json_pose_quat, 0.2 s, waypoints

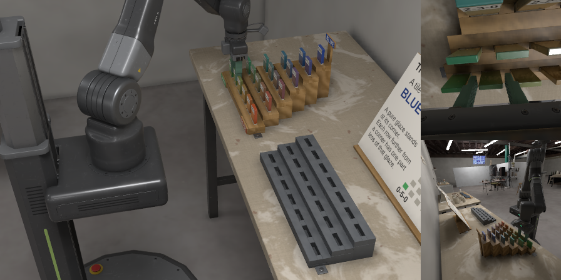R 464 354 885, 0 0 -100, 1 -100 0, 45. Base. Camera 88 -1206 1802, 14 79 -59, 98 -20 -3
{"arm": {"position": [0.464, 0.354, 0.885], "rotation": [0.000, -1.000, -0.003, -0.001], "gripper": 0.045}, "base": [0.000, 0.000, 0.000]}

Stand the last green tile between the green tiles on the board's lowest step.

{"arm": {"position": [0.464, 0.354, 0.925], "rotation": [0.000, -1.000, -0.002, 0.000]}}
